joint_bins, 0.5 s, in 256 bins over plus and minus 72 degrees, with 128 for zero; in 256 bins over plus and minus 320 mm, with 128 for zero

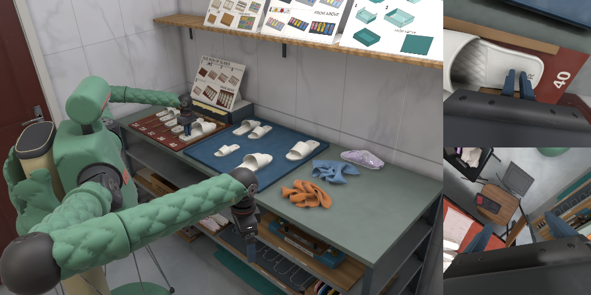R joints 22 114 -16 125 113 -83 26, 490 -552 275, 0 0 -100, 0 100 0, 110. L joints 78 101 -88 117 -90 82 -44, 485 670 38, -4 -3 -100, -87 -49 5, 11. Torso joints 591. Base. Camera 297 -1325 1043, 17 86 -49, 97 -23 -8

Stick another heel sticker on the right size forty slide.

128 128 128 128 128 128 128 255 128 128 128 128 128 128 128 42 128 128 128 128
